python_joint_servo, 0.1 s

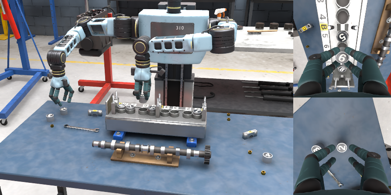R joints 99 125 -116 119 76 -76 -153, 237 -516 872, 0 0 -100, -86 50 0, 32, tips 19 -24 131, 19 24 131, -19 24 131, -19 -25 131. L joints 96 0 -96 99 -85 83 98, 336 -94 972, -1 -1 -100, 100 0 -1, 10, tips 19 13 130, 19 -13 130, -19 -12 129, -19 13 130. Torso joints 717. Base. Camera 1534 143 1516, -90 -17 -41, -18 98 -1
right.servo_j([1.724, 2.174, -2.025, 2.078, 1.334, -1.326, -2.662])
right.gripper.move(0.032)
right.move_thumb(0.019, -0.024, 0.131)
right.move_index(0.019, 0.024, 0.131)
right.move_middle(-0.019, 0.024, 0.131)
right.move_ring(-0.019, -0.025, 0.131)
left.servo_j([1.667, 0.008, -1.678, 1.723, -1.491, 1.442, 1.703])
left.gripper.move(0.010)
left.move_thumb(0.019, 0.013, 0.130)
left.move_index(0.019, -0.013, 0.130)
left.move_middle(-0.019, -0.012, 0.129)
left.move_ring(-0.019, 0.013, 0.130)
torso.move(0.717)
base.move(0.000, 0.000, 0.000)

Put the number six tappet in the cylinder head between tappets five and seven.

right.servo_j([1.724, 2.172, -2.026, 2.077, 1.334, -1.326, -2.662])
right.move_thumb(0.018, -0.025, 0.131)
right.move_index(0.019, 0.025, 0.131)
right.move_middle(-0.019, 0.025, 0.131)
left.servo_j([1.667, 0.008, -1.678, 1.721, -1.490, 1.443, 1.700])
left.gripper.move(0.000)
left.move_thumb(0.018, 0.006, 0.126)
left.move_index(0.021, 0.001, 0.124)
left.move_middle(-0.017, 0.001, 0.123)
left.move_ring(-0.017, -0.003, 0.123)
base.move(0.000, -0.001, -0.001)
